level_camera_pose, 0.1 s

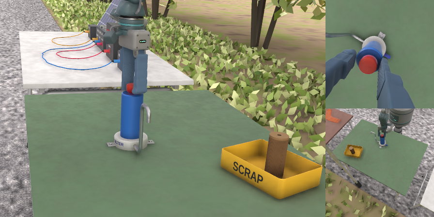R -71 295 1115, 0 100 0, -54 0 84, 47. Camera 1250, 2 30 95, 100 -6 0
R482574529500600500446500584047

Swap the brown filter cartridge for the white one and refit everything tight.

R480574527499600500411499545047
